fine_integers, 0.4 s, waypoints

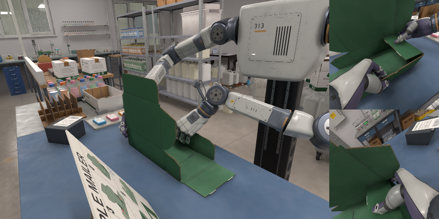R 505 -346 81, 33 81 -48, 79 -52 -32, 89, tips 17 -5 125, 21 100 125, 4 99 126, -12 102 121, -28 99 105. L 386 -200 48, -26 -43 -86, -95 29 14, 0, tips 17 -41 123, 21 -54 125, 4 -53 123, -12 -51 120, -27 -52 108. Base. Camera 933 280 428, -64 -68 -35, -71 70 -5
50502,-34600,8125,-20421,-8702,-9392,8887,1668,-459,12481,2085,9968,12523,408,9888,12552,-1162,10160,12106,-2759,9879,10528,38626,-19978,4796,16093,-20889,2581,0,1663,-4071,12346,2077,-5361,12487,430,-5298,12346,-1244,-5148,12040,-2708,-5153,10838,0,0,0

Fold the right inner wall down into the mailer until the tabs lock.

50550,-34575,6058,-22885,-9786,-9484,7385,1568,697,12676,2083,9291,12723,407,9597,12530,-1269,9880,12199,-2759,9479,10728,38527,-19946,3699,16154,-20854,2325,0,1893,-6799,11019,1994,-3953,11818,471,-4770,12127,-1229,-5056,12010,-2702,-5139,10833,4,14,4
